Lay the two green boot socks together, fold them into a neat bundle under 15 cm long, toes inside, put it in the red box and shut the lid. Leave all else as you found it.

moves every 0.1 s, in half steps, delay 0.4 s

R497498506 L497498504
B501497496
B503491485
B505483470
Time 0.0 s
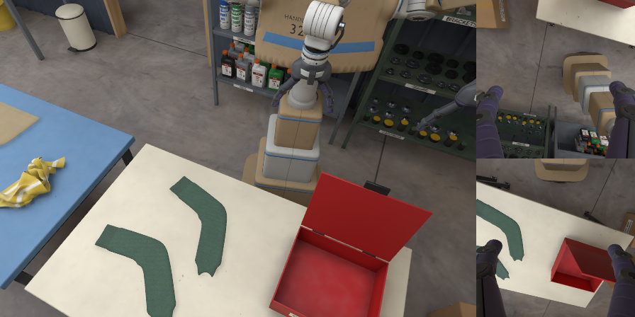C554 R545644394500600500599500485126t500426646i500574647e513573441 L636644374500600500401500515126t500575646i500426647e660572422

B508474456
B510467445
B511461435
L499496506 B511459431
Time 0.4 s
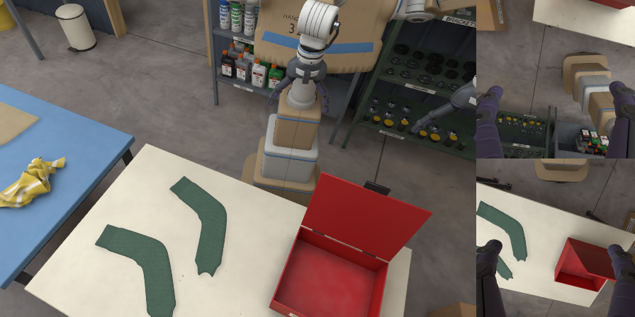C554 R537644395499600500598501480126t500426646i500574647e506573443 L627645370499600500402499520126t500575646i500426647e651572417

B512457428
B512458429
B510463437
B509467444
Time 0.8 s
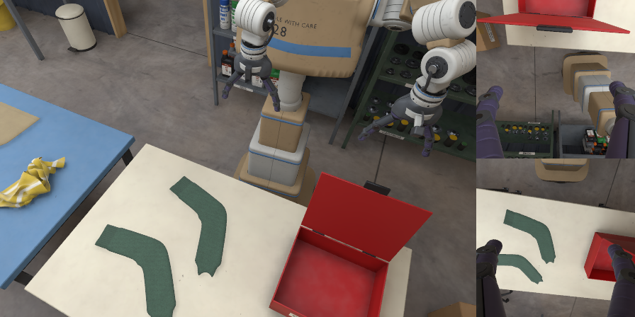C554 R501644402500600500593500463126t500426646i500574647e481573454 L585644360500600501407500538126t500575646i500426647e620572403

B508473455
B506482470
B503491485
hold
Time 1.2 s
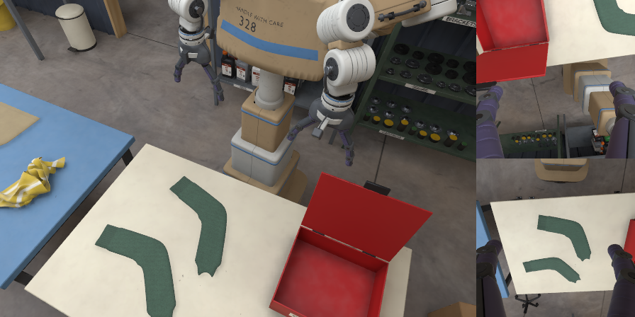C554 R468644416500600500584500445126t500426646i500574647e459573471 L542644359500600501417500555126t500575646i500426647e584572393

hold
hold
hold
hold
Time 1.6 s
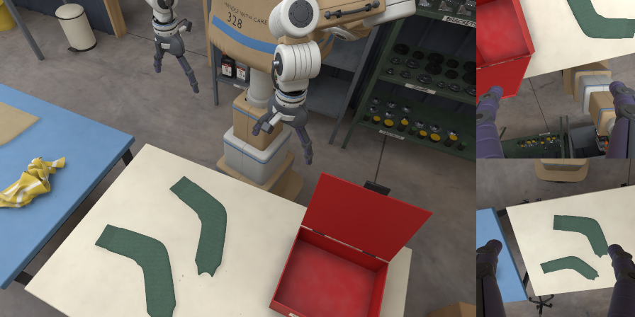C554 R458644421500600500580500440126t500426646i500574647e453573477 L529644360500600500420500560126t500575646i500426647e574572392

hold
hold
hold
L501498504
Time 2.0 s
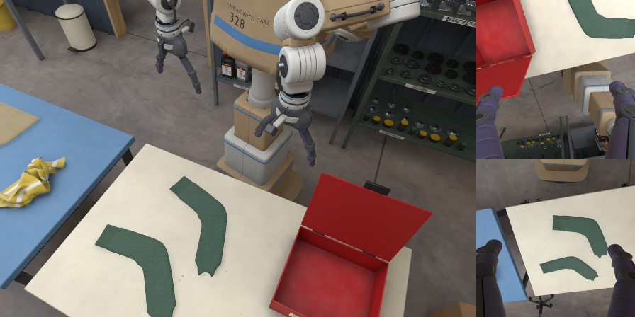C554 R459644421500600500580500440126t500426646i500574647e453573477 L529644360500600501420500560126t500575646i500426647e573572392

L497500506500498500500
L491504505500496500500
L487510506498492502500
L481518506498488502500
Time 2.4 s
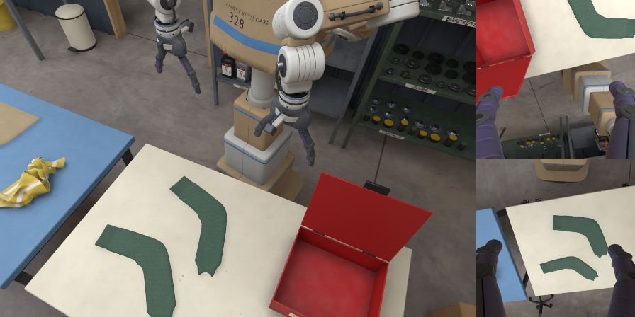C554 R459644421500600500580500441126t500426646i500574647e453573476 L530644360500600501420499560126t500575646i500426647e573572392

L477526507499484504500
L469530508499480506500
L464534509499476508500
L456540514501470510500
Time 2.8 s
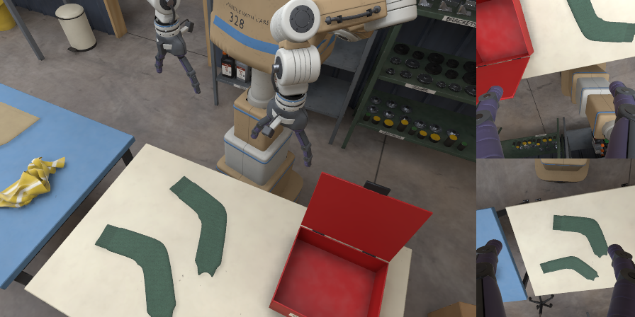C554 R459644421500600500580500441126t500426646i500574647e453573476 L527647360499600500416499555126t500575646i500426647e572574391

L449544517500466512500
L443548521502462514500
L436548526506456519500
L433546529509450521500
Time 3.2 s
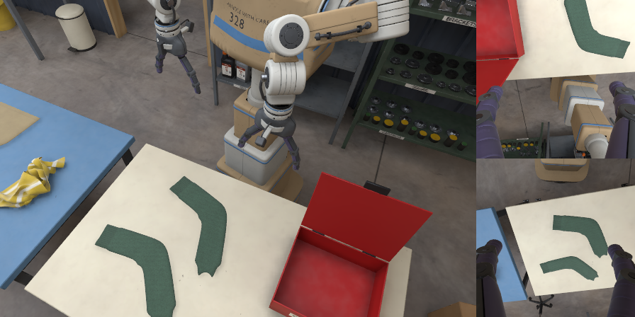C554 R459644421500600500580500441126t500426646i500574647e453573476 L519656361494600500408495539126t500575646i500426647e570579388

L431544535513446524500
L424542540519438527500
L419538544524432530500
L419532544528428532500
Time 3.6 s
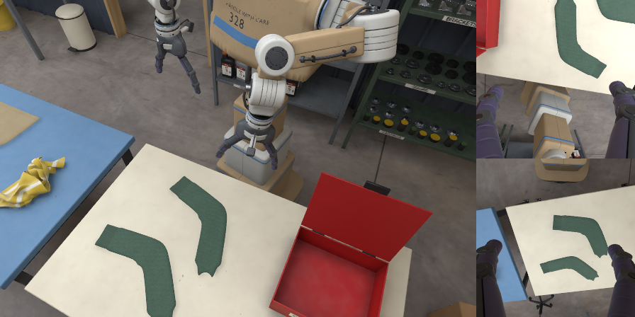C554 R459644421500600500580500441126t500426646i500574647e453573476 L505667366482598500402483506126t500575646i500426647e568589384

L421520544536426533500
L426512542544420534500
L428504541552416535500
L433494533558414536500
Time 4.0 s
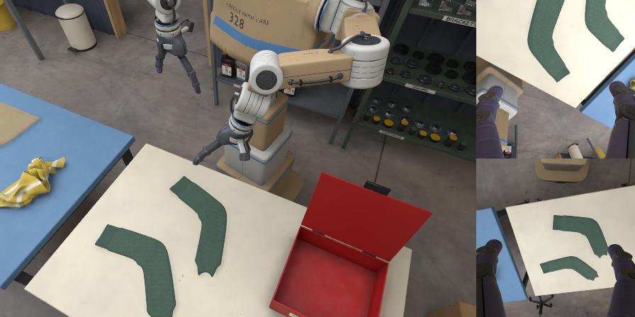C554 R459644421500600500580500441126t500426646i500574647e453573476 L487676374462593502417467455126t500575646i500426647e566602380

L438488526566412535500
L448482515572410536500
L459476505576412536500
L471472494580414535500
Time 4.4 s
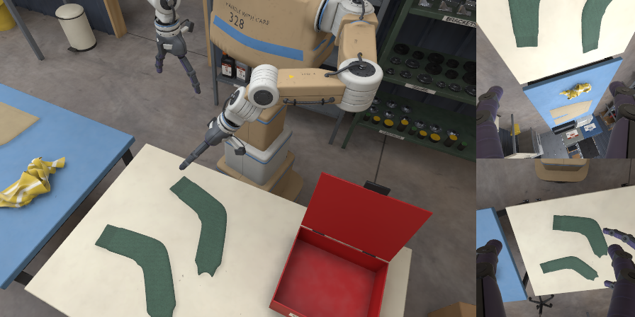C554 R459644421500600500580500441126t500426646i500574647e453573476 L470677382438579503469480407126t500575646i500426647e568616379

L480472483586414538500
L492474473588416538500
L503478464586420538500
L514480457583422540500
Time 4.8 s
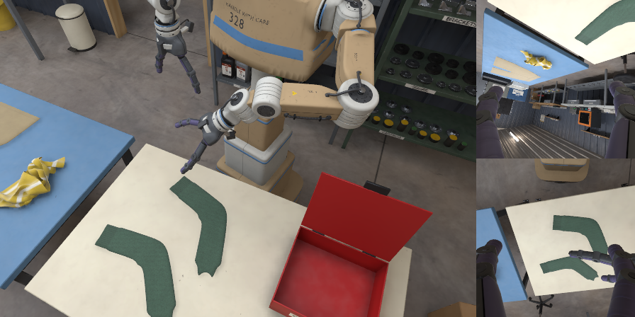C554 R459644421500600500580500441126t500426646i500574647e453573476 L460672382420560495532535412126t500575646i500426647e571630380

L522484455581426539500
L530490454578430539500
L539496453573432540500
L545500452569434540500
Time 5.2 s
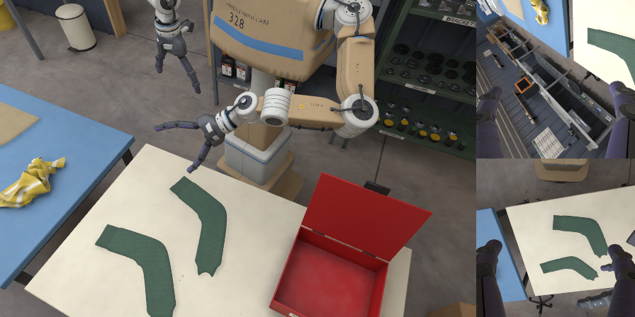C554 R459644421500600500580500441126t500426646i500574647e453573476 L460667373414545477549586483126t500575646i500426647e577643383

L547502454563440539500
L548504460558444536500e522528519
L547506464550450533500e520520515
L544506470542456530500e518522517
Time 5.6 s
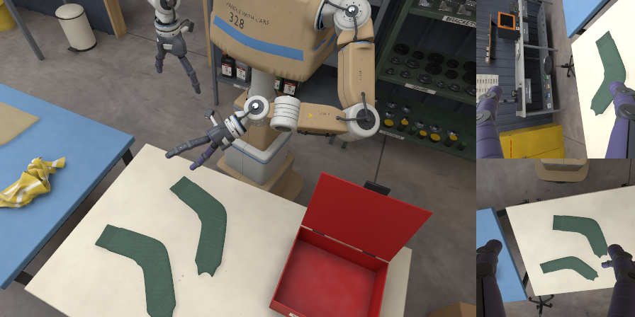C554 R459644421500600500580500441126t500426646i500574647e453573476 L469666361419539457513585551126t500575646i500426647e582653388

L542508475535460527500e514520516
L537508479529466524500e512514514
L530504486524474519500e509510509
L524502489518480515500e505508507
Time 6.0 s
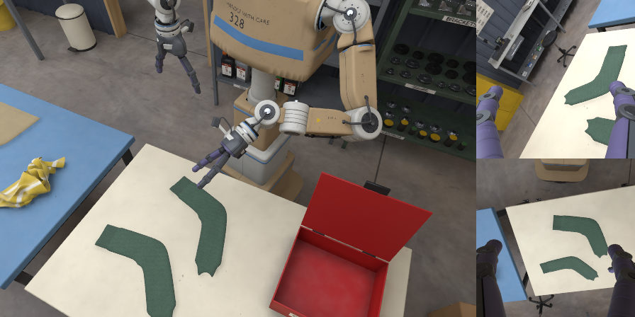C554 R459644421500600500580500441126t500426646i500574647e453573476 L480668352428539443470556577126t500575646i500426647e587659392

L517502494511486510500e501506504
L508498497505492505500
hold
hold
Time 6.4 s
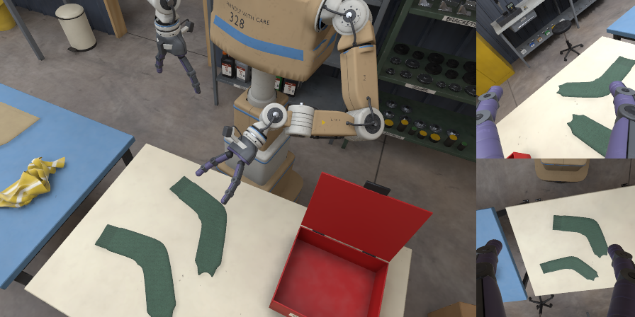C554 R459644421500600500580500441126t500426646i500574647e453573476 L487670348434540436446534577126t500575646i500426647e590662395

hold
hold
L499496506
L499494508
L499494508
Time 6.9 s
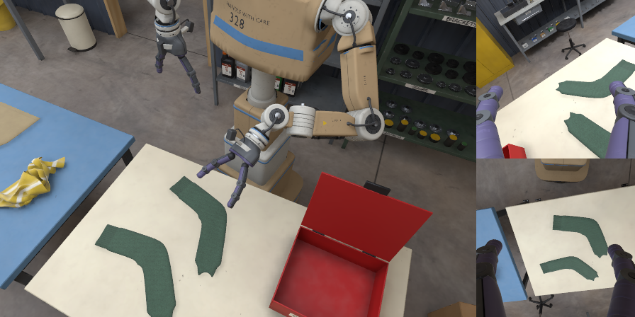C554 R459644421500600500580500441126t500426646i500574647e453573476 L488671347436541435443531576126t500575646i500426647e591662395

hold
hold
hold
R499504506 L499502504e493514509
R499514506e501524492 L499512504e485540522
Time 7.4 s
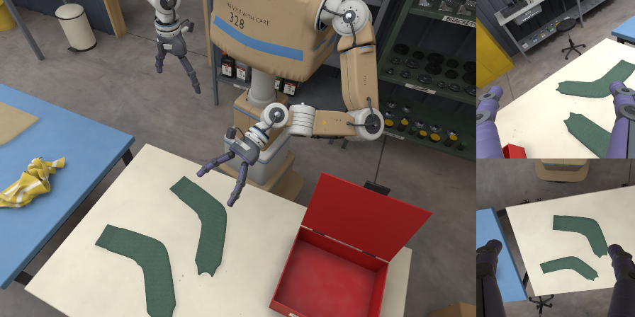C554 R459644421500600500580500441126t500426646i500574647e453573476 L488670348436541435443531576126t500575646i500426647e591662395

R499526506e503540490 L499524504e480562528
R499536504e505548493 L499536504e478572529
R501546506e501550494 L500544502e480574532
R501552506e495550495 L500548502e484570530
R499548506e499548496 L499544504e485562524
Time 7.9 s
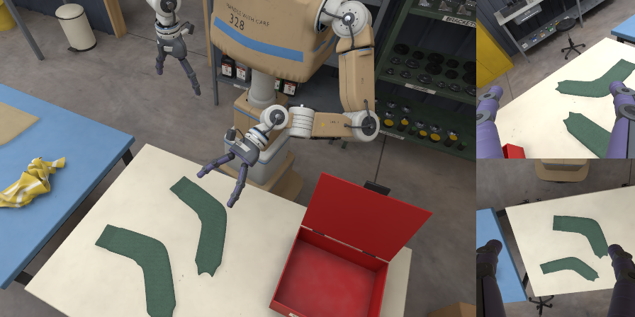C554 R459648421500600500580500440126t500426646i500574647e452577476 L488674348436541435443531576126t500575646i500426647e589670399

R499540506e503544496 L499538504e485556518
R499536504e504542497 L501536504e486552516
R499538504e503544496 L501538504e484552516
R501540506e503546496 L499538504e484554516
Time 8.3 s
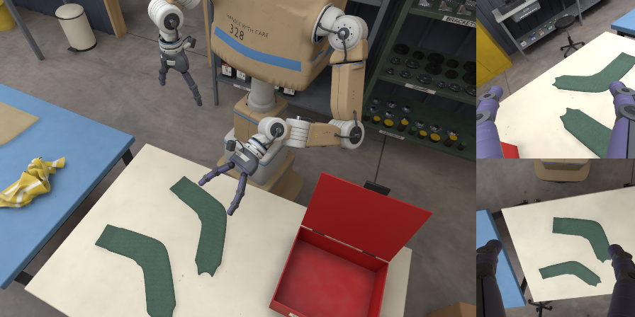C554 R459659421500600500580500441126t500426646i500574647e451588475 L488684348435541435443531576126t500575646i500426647e585685406

R499538506e503544496 L498536502e482552516
R499538506e503544496 L500538502e482552516
R499538504e503542496 L499538504e484550516
R501538504e503542496 L499534504e482548516
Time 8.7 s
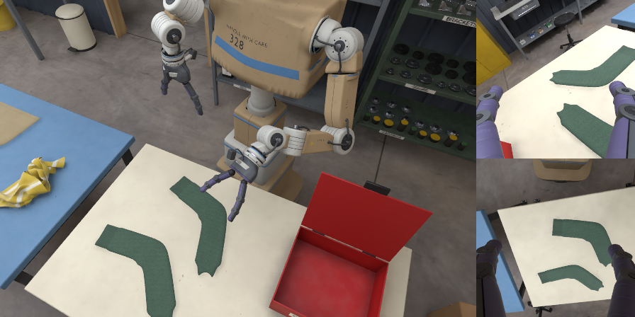C554 R459668421500600500580500441126t500426646i500574647e451597475 L488693348436541435443531576126t500575646i500426647e583697410

R501540506e501542496 L499536504e481550518
R499538506e500542498 L500536502e479550517
R499534504e504540499 L500532502e475550521
R499528504e508538497 L501526504e471550520
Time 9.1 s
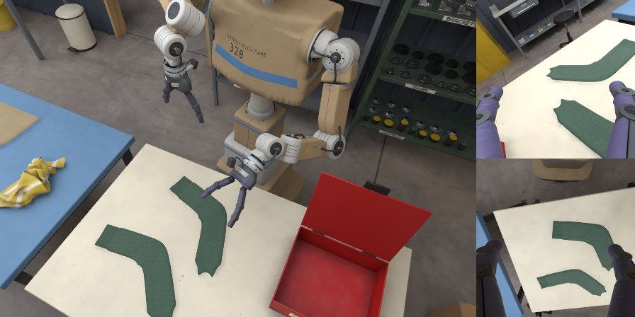C554 R459676421500600500580500441126t500426646i500574647e451606475 L488702348436541435443531576126t500575646i500426647e579709414

R501516506e508528499 L501514504e469538520
Le473520519
R499500504 L500498502
L500498502
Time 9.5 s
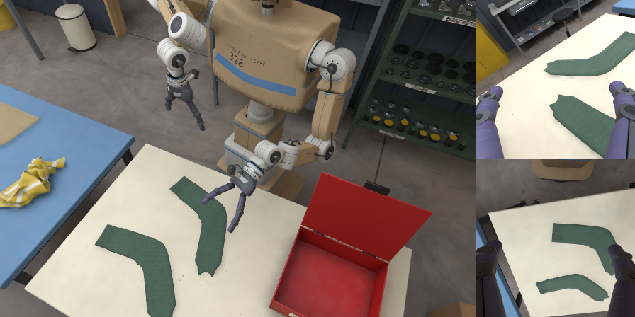C554 R459684421500600500580500441126t500426646i500574647e451614475 L488710348436541435443531576126t500575646i500426647e574720418

hold
hold
B501500498
B505504488
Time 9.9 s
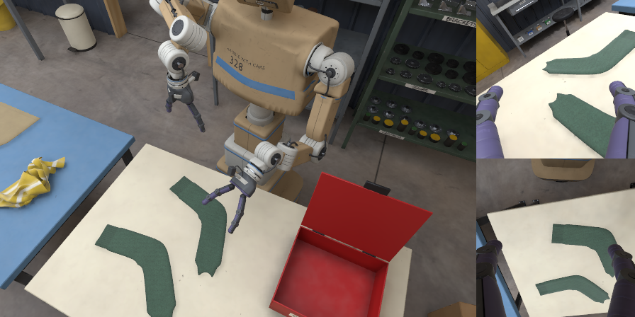C554 R459685421500600500580500441126t500426646i500574647e452615475 L488711348436540435443531576126t500575646i500426647e571723421

B511511472
B518517456
B524520445
B527522439
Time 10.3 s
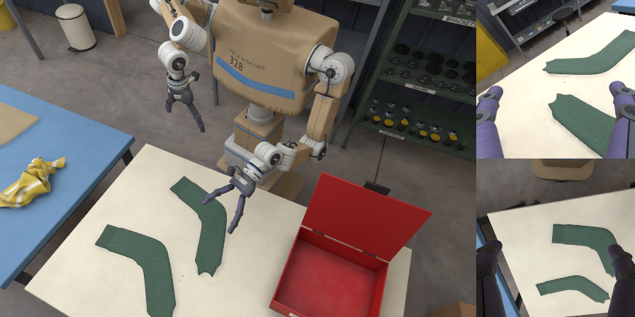C554 R458685422500600500579500439126t500426646i500574647e451615475 L486711348435540436444531577126t500575646i500426647e570723419

B525521441
B522518448
B516514462
B508507481
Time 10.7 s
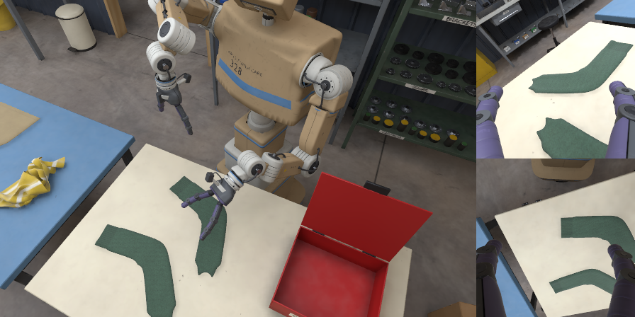C554 R447686420500600500569500428126t500426646i500574647e450615475 L463711342426541447456531585126t500575646i500426647e558722401

hold
hold
hold
hold
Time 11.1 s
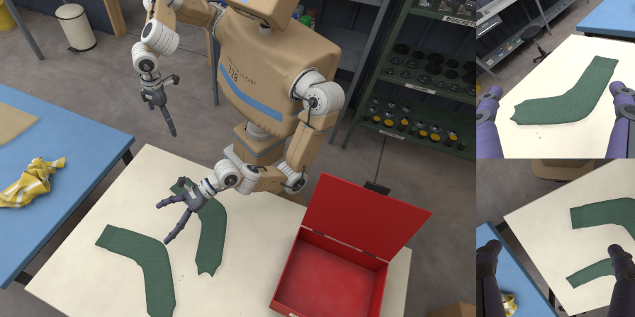C554 R440685421500600500560500420126t500426646i500574647e447615476 L447711342420541456467531589126t500575646i500426647e548723389

hold
hold
hold
hold
